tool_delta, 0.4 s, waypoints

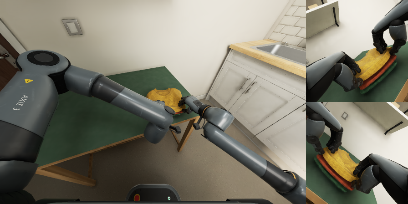R 173 453 398, -22 87 45, -36 -50 79, 18, tips 17 29 123, 25 62 126, 6 64 125, -14 66 122. L 41 449 369, 5 86 50, -4 50 -86, 18, tips 17 -29 123, 25 -63 126, 6 -64 124, -14 -65 122. Base. Head 0 46. Camera 525, 0 72 70, 100 0 0

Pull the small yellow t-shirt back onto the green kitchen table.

R503491495505502500519t500492500i501511499m500510499r500507499 L503509496495501499519t500509500i501490499m500491500r499491500 B500500500 E499500
